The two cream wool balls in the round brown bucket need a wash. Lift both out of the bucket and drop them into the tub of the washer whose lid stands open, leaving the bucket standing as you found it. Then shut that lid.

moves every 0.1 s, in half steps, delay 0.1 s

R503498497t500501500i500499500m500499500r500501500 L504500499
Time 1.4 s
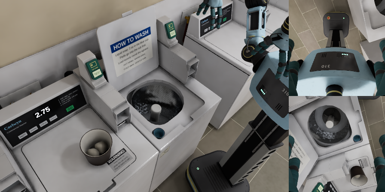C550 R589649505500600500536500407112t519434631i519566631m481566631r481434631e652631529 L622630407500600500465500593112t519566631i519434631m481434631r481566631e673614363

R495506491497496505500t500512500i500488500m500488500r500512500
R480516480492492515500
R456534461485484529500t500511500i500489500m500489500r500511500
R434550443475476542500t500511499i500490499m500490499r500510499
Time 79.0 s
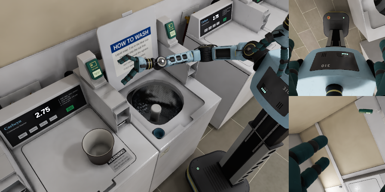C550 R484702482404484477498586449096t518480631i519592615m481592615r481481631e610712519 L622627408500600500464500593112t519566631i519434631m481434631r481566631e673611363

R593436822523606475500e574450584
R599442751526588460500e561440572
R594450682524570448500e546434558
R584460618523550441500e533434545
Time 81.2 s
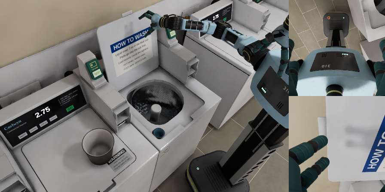C550 R511687558424532557525595480096t518480631i519592615m481592615r481481631e626686542 L622627407500600500464500593112t519566631i519434631m481434631r481566631e673611363

R498496593486528483500
R493498582490522488500
R485502565494514492500
R478504555
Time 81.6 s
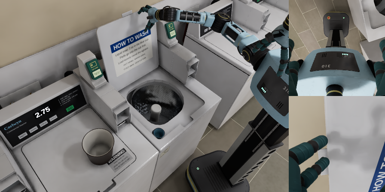C550 R510688575438544565530590468096t518480631i519592615m481592615r481481631e620670540 L622627408500600500464500593112t519566631i519434631m481434631r481566631e673611363

R470508549499504498500
R466512544
R468514537
R475516526
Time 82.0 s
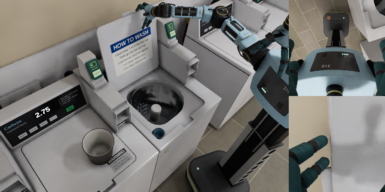C550 R506690582440546566531589466096t518480631i519592615m481592615r481481631e615663536 L622627407500600500464500593112t519566631i519434631m481434631r481566631e673611363

R486520514
R497522503
R514516488503500503500
R531506471507500505500
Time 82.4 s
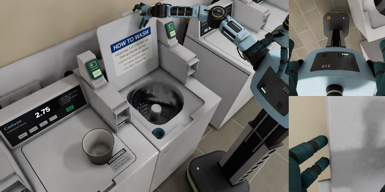C550 R502693586440545566531589466096t518480631i519592615m481592615r481481631e610661532 L622627407500600500464500593112t519566631i519434631m481434631r481566631e673611363

R543496458511500509500
R553490448512500511500t501502499
R558488438514500514500t501505498r500505498
R560488431514500517500t502508498r500508498e558632535
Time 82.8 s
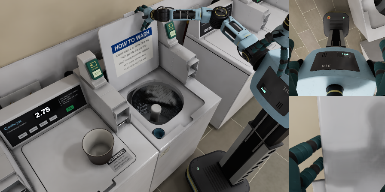C550 R506693581439541568528591470098t518478632i519592615m481592615r481477632e617666537 L622627407500600500464500593112t519566631i519434631m481434631r481566631e673611363

R562490427515500518500t501509497r500511497
R566492429517500517500t501510497r500512497
R571496427520502517500t499510497r500512496
R575498421521502519500
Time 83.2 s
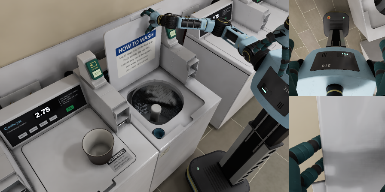C550 R515692571435531570521595477093t520483630i519592615m481592615r481482630e626685542 L623627408500600500465500593112t519566631i519434631m481434631r481566631e673611363

R582502415520502520500t498492503r500492502
R587510408520502520500t498485504r500488503
R589516401521504519500t498480504r500487503 L504500499
R594518394521506519500t500495501r500494501
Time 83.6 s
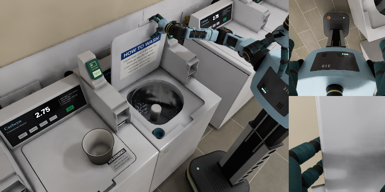C550 R526692558433518572512598487096t518480632i519592615m481592615r481481631e634699541 L622627407500600500464500593112t519566631i519434631m481434631r481566631e672611363

R597508389520506517500t501505499r500501500
R600494386517506517500t501510498i500499501r500505499
R602496388514506514500i500497503m500500499
R601514391512506511500i500496504
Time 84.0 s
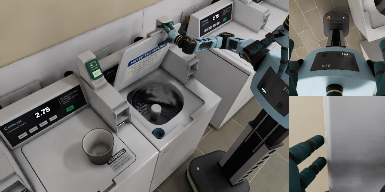C550 R540693542434504575503600497100t518477632i519593614m481594614r481477632e640705540 L623627407500600500464500593112t519566631i519434631m481434631r481566631e672611364

R598538393509506508500i500496504m500498501
R597556397506504508500m500497502e501528483
R594568400505504506500i500495504m500497502e512562464
R591574400m500497503e530596443
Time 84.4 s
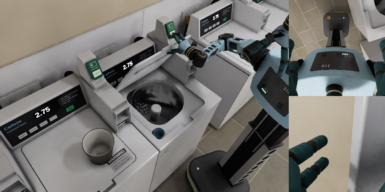C550 R556699524436497577499600503096t518480631i519592615m481592614r481480631e641709538 L622628407500600500464500593112t519566631i519434631m481434631r481566631e672611364

R588580402504502505500e549610425
R586588404503500503500e570612412
R583594409503492503500i500499501m500497503e597594413
R578598416500484503500i500497503m500494506e620568422
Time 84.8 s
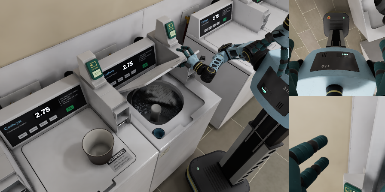C550 R567710512437496577498600504098t518480631i519594613m481595612r481480631e647721530 L622627408500600500464500593112t519566631i519434631m481434631r481566631e673611363

R573602422498472501500i500494505m500491508e629530448
R571604429499460498500i500493506m500489509e613492485
R568606438497452497500i500494505m500493506e585462520
R561604446496448495500i500497503m500496503
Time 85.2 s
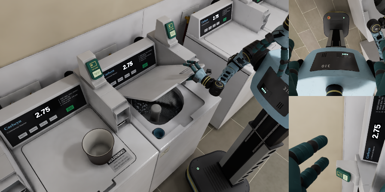C550 R578726499429495570496600504094t518480631i519590617m481590617r481480631e664729521 L622628407500600500464500593112t519566631i519434631m481434631r481566631e672611363

R553602455496446495500
R547602463496446493500i500504497m500507494e498444557
R544600468499446493500i500505495m500507494e483448554
R539598472499446493500
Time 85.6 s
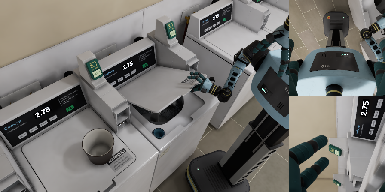C550 R586742490413497549496600501095t518480631i519592616m481587620r481480631e671722527 L623628407500600500464500593112t519566631i519434631m481434631r481566631e672611364

R537594476500448494500i500500499m500502498
R534590479500450494500i500499501
R533582480503452495500i500497503
R530574483505454496500i500496503
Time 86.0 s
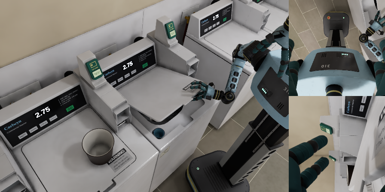C550 R591758484403498523498600498099t518480631i519595612m481592615r481480631e668717532 L623628407500600501464500593112t519566631i519434631m481434631r481566631e672611364

R528568484505456496500i500494505
R527564485505458496500i500492507
R525562487505462496500i500494506
R524562488506466498500i500496504
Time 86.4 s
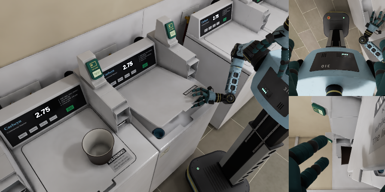C550 R595767480400499504499600498095t518480631i519591615m481592615r481480631e666717533 L623628407500600500464500593112t519566631i519434631m481434631r481566631e672611364

R522560486506468498500
R522556486504470499500i500499500e495510494
R523542483504476499500i500503497
R527526480i500504496
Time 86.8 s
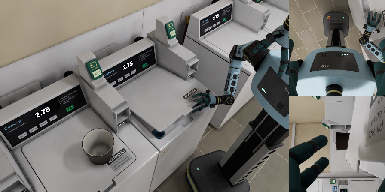C550 R598776477401498489499600498095t518480631i519591616m481592615r481480631e664719531 L623628407500600500464500593112t519566631i519434631m481434631r481566631e672611364

R529512475i500504496
R529502473i500500499
R525500474i500497503
R523498475i500497503
